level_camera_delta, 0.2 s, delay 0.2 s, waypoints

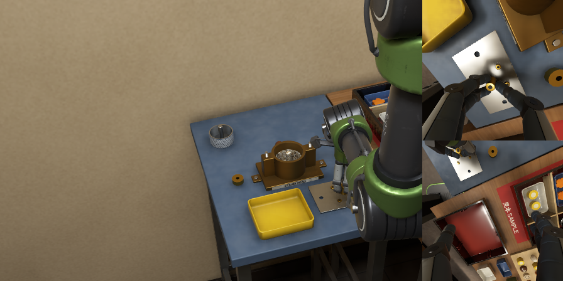R 400 770 1011, 0 100 0, 10 0 100, 126, tips 0 -75 146, 12 74 147, -12 74 147. L 215 937 941, -4 99 -10, 38 11 92, 6, tips 0 12 145, 12 -12 147, -12 -9 146. Base. Camera 965, -7 63 77, 99 11 0

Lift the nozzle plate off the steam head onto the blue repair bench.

R500501500500500500500 L500500500501501500515t500509500i500490499m500490500 B500500500
